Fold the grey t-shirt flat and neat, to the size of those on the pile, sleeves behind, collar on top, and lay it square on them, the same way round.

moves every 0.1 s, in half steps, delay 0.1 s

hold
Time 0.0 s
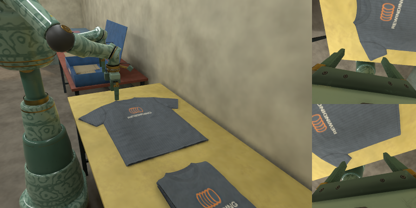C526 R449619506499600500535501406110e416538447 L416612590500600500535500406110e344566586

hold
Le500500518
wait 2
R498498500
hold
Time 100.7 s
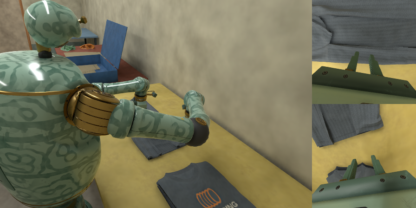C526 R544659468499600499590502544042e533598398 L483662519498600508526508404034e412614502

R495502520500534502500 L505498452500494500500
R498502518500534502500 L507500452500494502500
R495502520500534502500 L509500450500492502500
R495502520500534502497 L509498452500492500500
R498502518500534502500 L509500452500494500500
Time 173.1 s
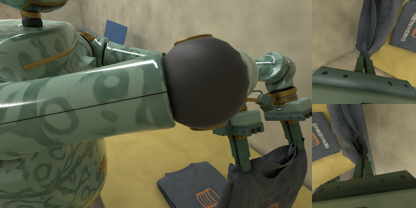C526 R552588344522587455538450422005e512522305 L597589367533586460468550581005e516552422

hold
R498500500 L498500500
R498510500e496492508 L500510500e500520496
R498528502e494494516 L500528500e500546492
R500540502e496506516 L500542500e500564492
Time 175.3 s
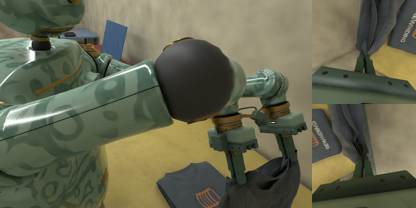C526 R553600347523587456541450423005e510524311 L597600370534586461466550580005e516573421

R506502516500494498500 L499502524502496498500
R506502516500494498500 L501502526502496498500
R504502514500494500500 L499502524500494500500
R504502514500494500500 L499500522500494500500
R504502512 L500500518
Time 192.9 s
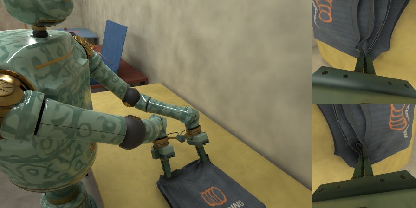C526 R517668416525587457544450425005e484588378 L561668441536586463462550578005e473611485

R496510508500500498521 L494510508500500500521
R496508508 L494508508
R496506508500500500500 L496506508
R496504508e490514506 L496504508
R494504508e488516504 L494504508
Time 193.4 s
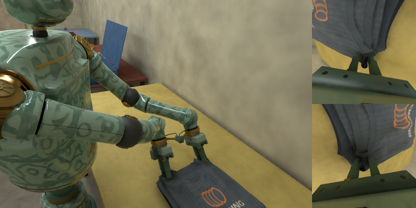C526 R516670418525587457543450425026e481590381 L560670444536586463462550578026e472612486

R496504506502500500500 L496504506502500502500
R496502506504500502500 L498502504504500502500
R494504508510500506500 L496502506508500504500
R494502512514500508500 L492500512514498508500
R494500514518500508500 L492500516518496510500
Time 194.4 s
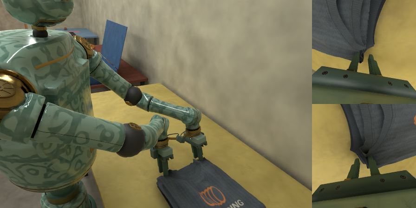C526 R513672425512597479549476416026e484591373 L557672450523596486454524586026e476609484

R492498514514500508500 L492498514514496508500
R492492514512500506500 L492492514512498506500
R494482512510500504500 L494482510510500504500
R496472508506500502504 L494472508506500504504
R496462502 L496460504
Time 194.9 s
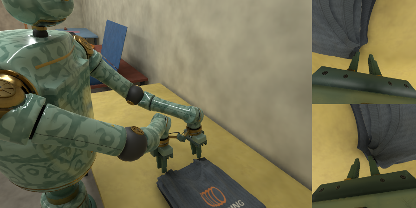C526 R511668428507599489550487414026e486591369 L555668454519598496452513587026e478607483

R498452498500500502520 L500450500500500500520
R504440492 L504442490
R506434486498502500517 L508434482500500500517
R511430478498502498500 L513430474498502498500
R511430474498502498516e525452469 L513430470498502498515
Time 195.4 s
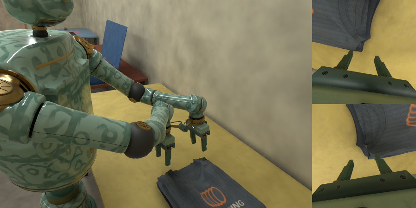C526 R512652425507599489549487414063e492582362 L556652450519598495452513587063e481604484

R513432470e523450469 L515430468500502498500
R515434466498502500516 L515434464500504500517
R515436462498504500500 L517436458
R517438458498504500513 L519438454500502498513
R519440454 L521442451500502496500
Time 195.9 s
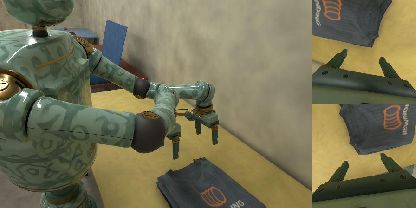C526 R517634416508599487547485413108e497569352 L561634440521598495455514588108e488596477

R521444453498502500500 L523444449498502498500
R521446451 L523446447498502498500
R521450449498502500500 L523448445
R521456449 L521454447500502498500
R521462453498502500500 L521460451498502498500
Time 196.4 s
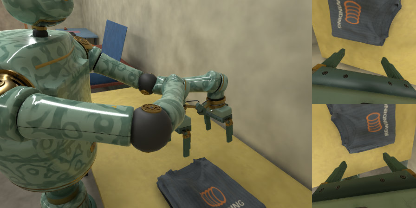C526 R523619400508599486545484412108e498559340 L568619424522597493457516589108e495584464

R519468458 L519468458498502498500
R515474466496500500500 L517476466
R511484474 L511482474
R506490482 L506488482500500498500
R502494492 L504494490
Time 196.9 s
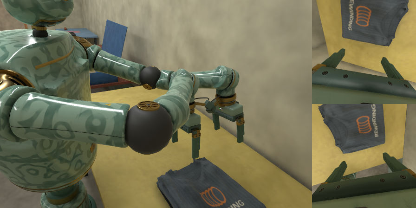C526 R527614393508599485545483413108e497555334 L572614416523597493457517589108e497574455

R500496498
hold
L498498502
hold
hold
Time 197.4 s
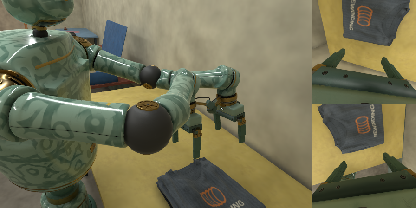C526 R527614393508598484545483413108e497554333 L572613416523597493458517589108e497574455

hold
hold
hold
L500500500
hold
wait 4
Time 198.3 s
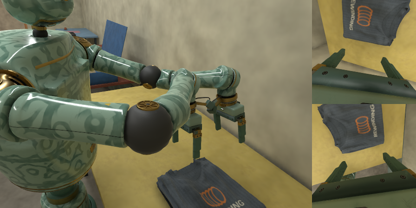C526 R527614393508598484545483413108e497554333 L572614416523597493458517589108e497574455

hold
hold
hold
hold
hold
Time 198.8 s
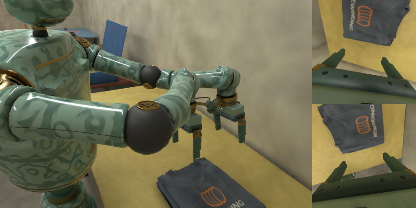C526 R527614393508598484545483413108e497554333 L572614416523597493458517589108e497574455

done
